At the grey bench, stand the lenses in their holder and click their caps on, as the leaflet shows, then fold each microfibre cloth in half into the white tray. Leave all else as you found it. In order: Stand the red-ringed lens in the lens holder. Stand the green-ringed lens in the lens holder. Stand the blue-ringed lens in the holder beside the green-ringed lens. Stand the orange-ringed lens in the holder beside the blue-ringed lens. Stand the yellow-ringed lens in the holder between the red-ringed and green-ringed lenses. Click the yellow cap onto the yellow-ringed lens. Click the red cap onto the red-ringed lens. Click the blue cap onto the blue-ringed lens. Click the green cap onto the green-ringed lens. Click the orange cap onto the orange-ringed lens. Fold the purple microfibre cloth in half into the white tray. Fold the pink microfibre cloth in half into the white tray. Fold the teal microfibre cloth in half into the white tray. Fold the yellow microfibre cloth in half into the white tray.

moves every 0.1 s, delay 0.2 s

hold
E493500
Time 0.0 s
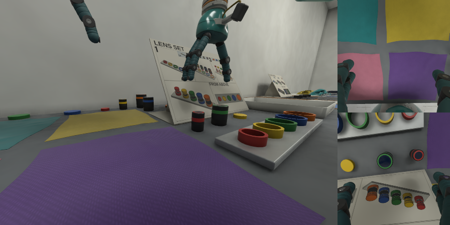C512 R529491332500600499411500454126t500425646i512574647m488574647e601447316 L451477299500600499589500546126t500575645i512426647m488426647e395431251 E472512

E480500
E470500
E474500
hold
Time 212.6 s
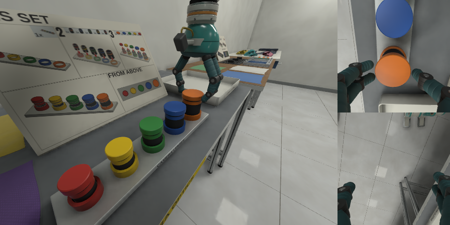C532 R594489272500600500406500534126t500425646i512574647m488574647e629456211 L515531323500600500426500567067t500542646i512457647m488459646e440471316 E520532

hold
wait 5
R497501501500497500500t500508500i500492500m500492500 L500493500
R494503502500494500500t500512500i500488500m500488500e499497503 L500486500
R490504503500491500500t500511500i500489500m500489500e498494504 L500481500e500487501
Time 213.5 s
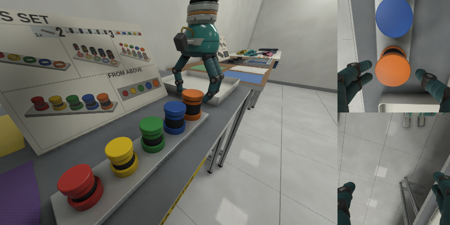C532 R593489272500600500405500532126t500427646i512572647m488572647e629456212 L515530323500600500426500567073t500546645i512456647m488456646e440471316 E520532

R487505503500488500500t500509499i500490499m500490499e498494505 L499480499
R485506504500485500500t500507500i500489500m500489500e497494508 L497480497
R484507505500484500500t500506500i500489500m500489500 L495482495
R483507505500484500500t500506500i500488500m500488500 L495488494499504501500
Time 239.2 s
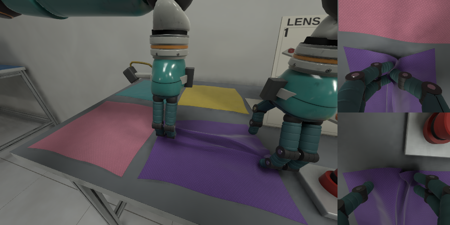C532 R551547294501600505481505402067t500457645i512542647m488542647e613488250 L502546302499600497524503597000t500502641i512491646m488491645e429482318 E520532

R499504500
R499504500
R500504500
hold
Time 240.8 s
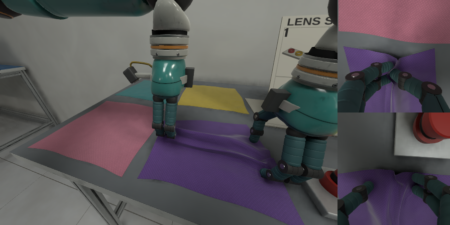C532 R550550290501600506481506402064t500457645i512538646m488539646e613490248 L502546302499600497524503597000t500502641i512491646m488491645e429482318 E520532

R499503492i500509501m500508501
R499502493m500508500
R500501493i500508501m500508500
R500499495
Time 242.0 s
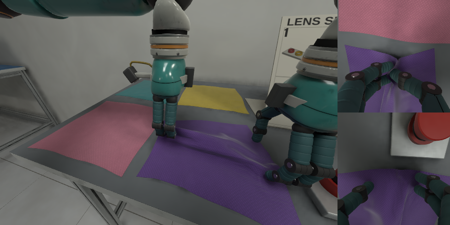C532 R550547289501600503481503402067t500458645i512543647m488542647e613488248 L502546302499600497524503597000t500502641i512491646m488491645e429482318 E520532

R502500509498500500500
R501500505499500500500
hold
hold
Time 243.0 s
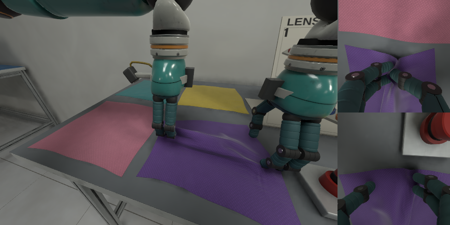C532 R550547293499600499481499402058t500463645i512538647m488538647e612488251 L502546302499600497524503597000t500502641i512491646m488491645e429482318 E520532

R499501499m500503500
Rm500502500
Ri500501500
R500501500
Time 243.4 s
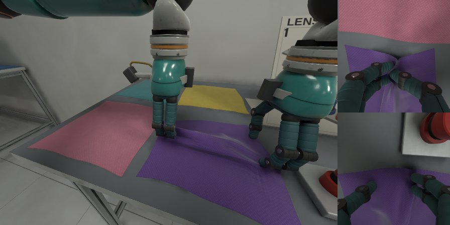C532 R550548293500600498482498402057t500463645i512537647m488537646e611488251 L502546302499600497524503597000t500502641i512491646m488491645e429482318 E520532

R500501500499499500500
hold
R499500500500500500500
hold
hold
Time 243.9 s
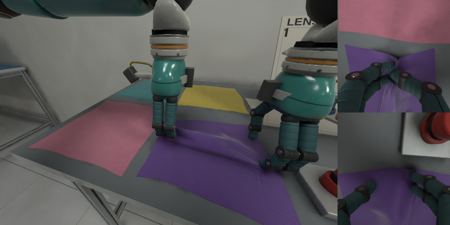C532 R550548293499600497482497402058t500462645i512537647m488537646e611488251 L502546302499600497524503597000t500502641i512491646m488491645e429482318 E520532

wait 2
R500503500
R500505500
R500505500
R500504500
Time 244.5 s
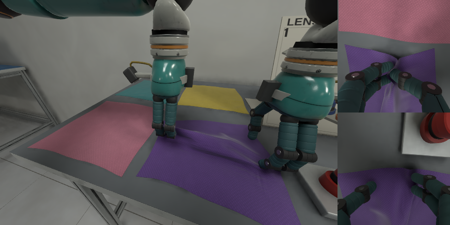C532 R550549293499600497482497402058t500462645i512537647m488537646e611489251 L502546302499600497524503597000t500502641i512491646m488491645e429482318 E520532

R500504500
R500504500
R500504500
R500505499t500499501
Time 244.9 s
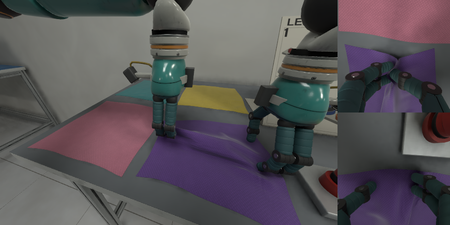C532 R550550293499600497482497402057t500462645i512537647m488537646e611489251 L502546302499600497524503597000t500502641i512491646m488491645e429482318 E520532

Rt500498501
hold
hold
R501506500t500508500i500492500m500492500
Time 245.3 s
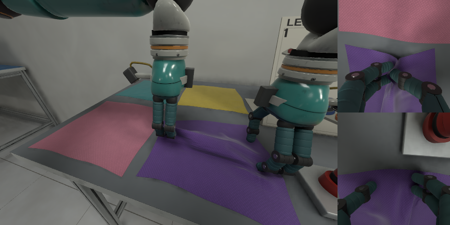C532 R550550293500600498482498402058t500462645i512538646m488537646e611489251 L502546302499600497524503597000t500502641i512491646m488491645e429483318 E520532

Rt500512500i500488500m500488500
Rm500488500
R500506499t500506499i500495499m500497499
Rt500518496i500487498m500491498
Rt500528491i500479495m500484495
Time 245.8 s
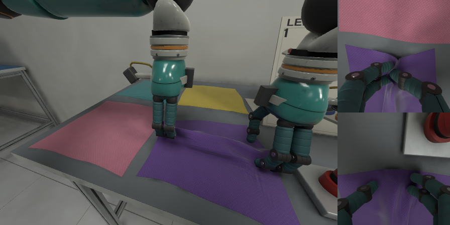C532 R550550293500600498482498402049t500466646i512535647m488529647e611489251 L502546302499600497524503597000t500502641i512491646m488491645e429483318 E520532

Rt500529490i500478495m500483495
Rt500521492i500477495m500485495
Rt500486507i500500503m500509504
Ri500508505
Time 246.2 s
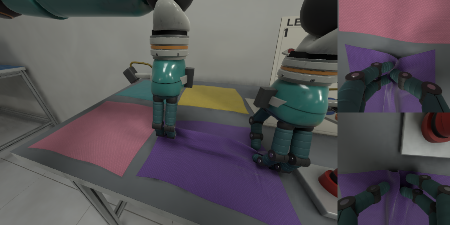C532 R550551292500600497482497402013t500489639i512524644m488515643e611490251 L502546302499600497524503597000t500502641i512491646m488491645e429483318 E520532

Rt500481508i500511506
Rt500488504i500511505m500509503
R500501500t500488503i500511504m500508502
R500501500t500488503i500513504m500507502
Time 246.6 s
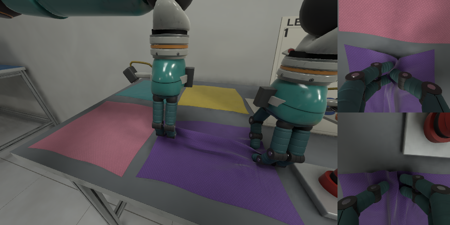C532 R550551293500600498482498402019t500482644i512518645m488520645e611489251 L502546302499600497524503597000t500502641i512491646m488491645e429482318 E520532

Rt500490502m500505501
Ri500511502m500499500 L500499500
Ri500511501
hold
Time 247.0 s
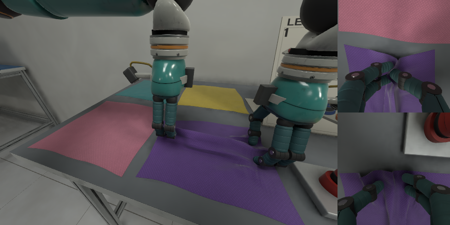C532 R550550293500600497482497402033t500474646i512522647m488526647e611489251 L502546302499600497524503597000t500502641i512491646m488491645e429482318 E520532

hold
R500500499t500497500
R500497499t500498500i500505500
R500494500i500502500
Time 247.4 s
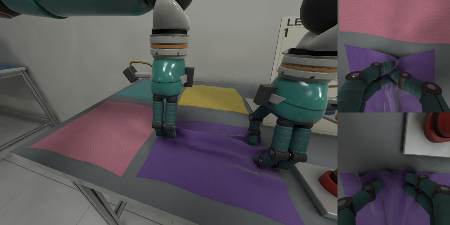C532 R550550293500600498482498402036t500472646i512527648m488525647e611489251 L502546302499600497524503597000t500502641i512491646m488491645e429482318 E520532

R500492500t500504499i500495499
R500492500i500493499
R500492500t500504500i500493499
R500493500t500502500
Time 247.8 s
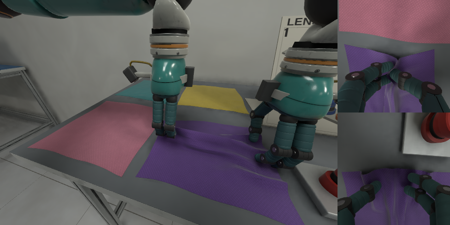C532 R550548293500600497482497402040t500471646i512531648m488525647e611488251 L502546302499600497524503597000t500502641i512491646m488491645e429482318 E520532

R500493500
hold
hold
hold
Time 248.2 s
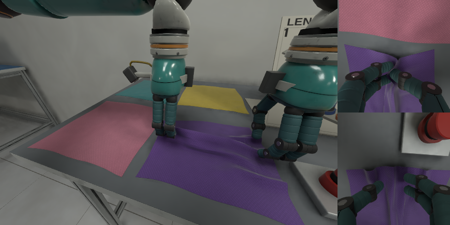C532 R550544293499600497482497402033t500474646i512525647m488525647e611486252 L502546302499600497524503597000t500502641i512491646m488491645e429482318 E520532

R501500501t500492500i500508500m500508500
R501500502t500486500i500514500m500514500
R500500503t500487500
R500500503
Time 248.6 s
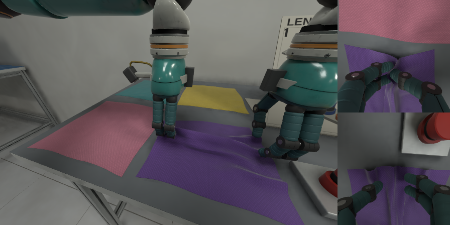C532 R550544293499600497482497402040t500471646i512528647m488528647e611486252 L502546302499600497524503597000t500502641i512491646m488491645e429482318 E520532

R501500503
R501500503i500502500
R500500503
R500500503
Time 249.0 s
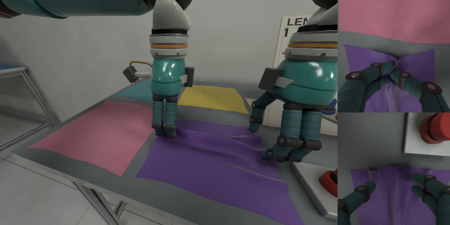C532 R550544295499600497482497402060t500461646i512538647m488538647e611486252 L502546302499600497524503597000t500502641i512491646m488491645e429482318 E520532

hold
R500500502
hold
hold
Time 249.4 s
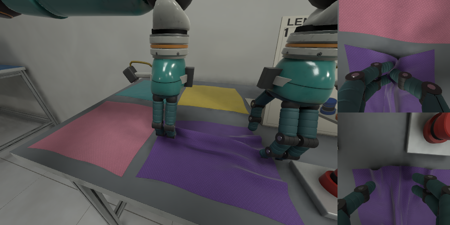C532 R550544295499600497482497402061t500460646i512539647m488538647e611486252 L502546302499600497524503597000t500502641i512491646m488491645e429482318 E520532

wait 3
R500503500
R500506500
R500507500
R500507500
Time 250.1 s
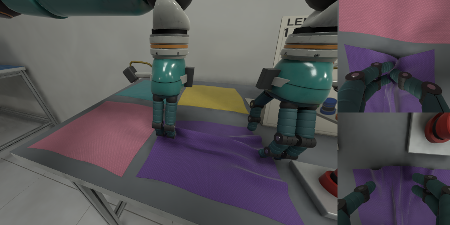C532 R550545296499600497482497402061t500460646i512539647m488538647e610487253 L502546302499600497524503597000t500502641i512491646m488491645e429482318 E520532

R500507500
R500507500
R500506500
R500506500
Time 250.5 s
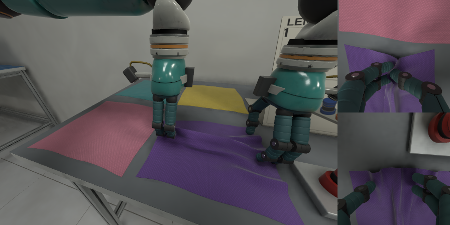C532 R550548296499600497482497402061t500460646i512539647m488538647e610488252 L502546302499600497524503597000t500502641i512491646m488491645e429482318 E520532

R500505500
R500503500
R500502500
R500503500
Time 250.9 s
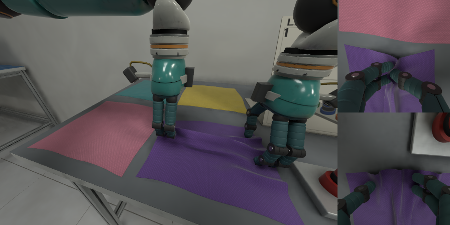C532 R550550296499600497482497402061t500460646i512539647m488538647e610489252 L502546302499600497524503597000t500502641i512491646m488491645e429482318 E520532

R500504500
R500505500500500500500t500499500
Rm500500499
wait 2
R500501499i500499500
R500497499500501500500t500498500
R500493500500502500500
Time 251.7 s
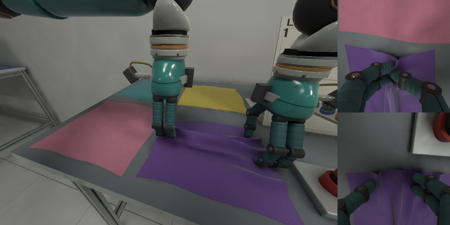C532 R550550296500600498482498402061t500461645i512539646m488538646e610489252 L502546302499600497524503597000t500502641i512491646m488491645e429482318 E520532

R500490500500502500500
R500491500t500501500
R500492500500501500500
R500495500
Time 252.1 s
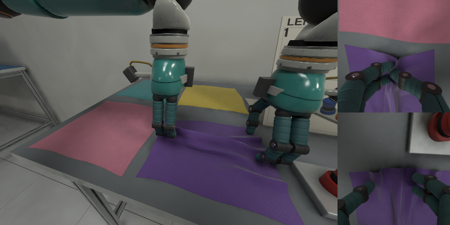C532 R550547296500600498480498402062t500459645i512539647m488538646e610488252 L502546302499600497524503597000t500502641i512491646m488491645e429482318 E520532

hold
hold
R500500498t500504500i500496500m500496500
R499500495t500505500i500495500m500495500
R499501494t500505500i500495500
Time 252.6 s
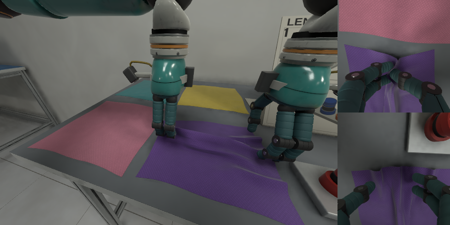C532 R550545296500600498479498402061t500460645i512539647m488538646e611487252 L502546302499600497524503597000t500502641i512491646m488491645e429482318 E520532

R499501494t500505500i500495500m500495500
R498501494i500497500m500497500
R498501494t500511498i500491499m500491499
R499501494t500503500i500498500m500498500
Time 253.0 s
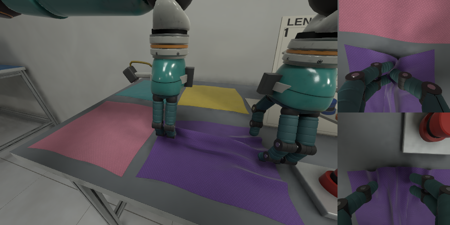C532 R550546293500600498479498402051t500465645i512534647m488534646e611487251 L502546302499600497524503597000t500502641i512491646m488491645e429482318 E520532

R499500494t500499500
Rm500503501
Ri500502500
hold
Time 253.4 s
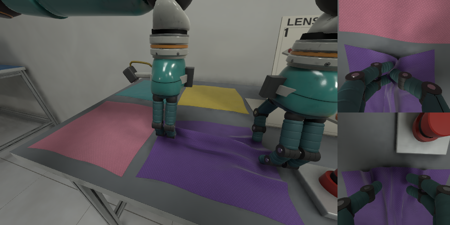C532 R549546291500600498479498402041t500471645i512529646m488529646e612488251 L502546302499600497524503597000t500502641i512491646m488491645e429482318 E520532

hold
R500503500
R500505500
R500506499
R500506499
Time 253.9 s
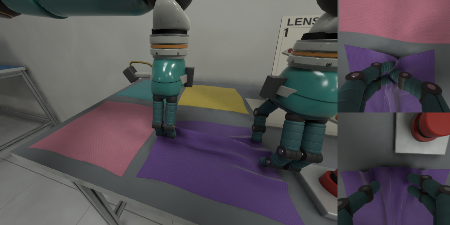C532 R549547291500600498479498402045t500468645i512531646m488531647e612488251 L502546302499600497524503597000t500502641i512491646m488491645e429482318 E520532

R500506500
R500506500
R500504500
R500503500
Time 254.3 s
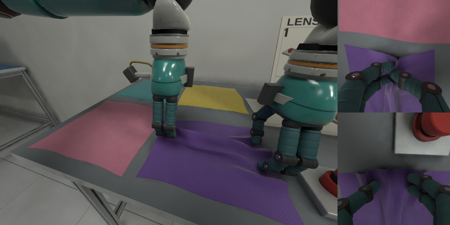C532 R549549291500600498479498402045t500468645i512531646m488531647e611490250 L502546302499600497524503597000t500502641i512491646m488491645e429482318 E520532

R500502500
R500502500
R500503500
R500504500t500500501
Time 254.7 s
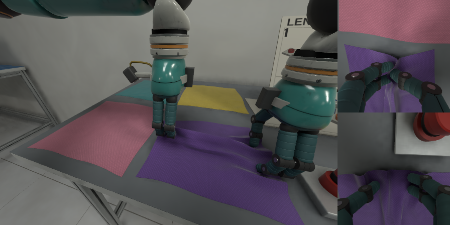C532 R549550291500600498479498402046t500468645i512531646m488531646e611490250 L502546302499600497524503597000t500502641i512491646m488491645e429482318 E520532

hold
Rt500499501
Ri500500501
hold
Rt500501500i500497500m500497500
Rt500506499i500495499m500495499
Rt500513497i500491498m500490498
Rt500518495i500487497m500487497
Rt500515496
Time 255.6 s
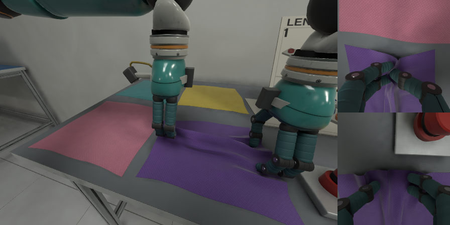C532 R549550291500600498479498402043t500469645i512530646m488529646e611490250 L502546302499600497524503597000t500502641i512491646m488491645e429482318 E520532

R500503500t500507499i500492500m500495500
Rt500499502m500499501
Rt500497502i500496501m500501501
Rt500497502i500497501m500501501
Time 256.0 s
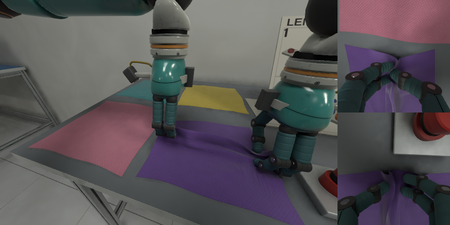C532 R549551290500600497479497402019t500485642i512523645m488519644e611490250 L502546302499600497524503597000t500502641i512491646m488491645e429482318 E520532

Rt500497502m500502501
Ri500498501
Rt500495502i500499501m500503501
Rt500492502i500501501m500505501
Rt500490502i500502501m500506501
Rt500490502i500502501
Rt500490502i500503501m500505501
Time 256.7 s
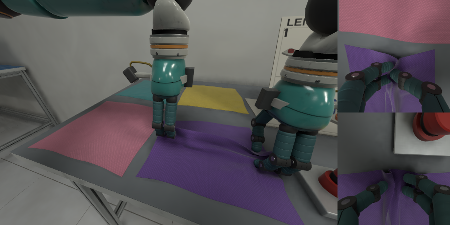C532 R549550290500600497479497402025t500480644i512524646m488522646e611490250 L502546302499600497524503597000t500502641i512491646m488491645e429482318 E520532

Rt500490502m500505501
Rt500490502
Rt500490502i500503501m500505501
Rt500490502
